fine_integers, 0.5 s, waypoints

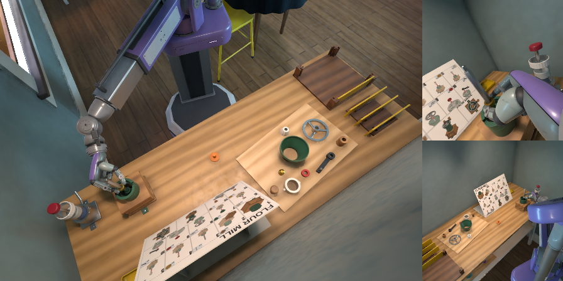R 736 -366 153, 64 64 -42, 71 -71 0, 2, tips 15 30 122, 16 63 122, 7 33 70, -8 28 64, -17 31 56. Base. Camera 980 -56 843, -42 4 -91, 25 97 -8
73585,-36602,15345,-21712,-8950,-13812,240,1515,3039,12194,1563,6302,12221,715,3256,7005,-785,2849,6436,-1682,3080,5635,0,0,0

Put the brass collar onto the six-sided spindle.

73611,-36597,14076,-21741,-8946,-13780,0,1618,3969,11882,1654,5420,12040,706,3221,7021,-808,2852,6332,-1636,3065,5772,-5,0,1
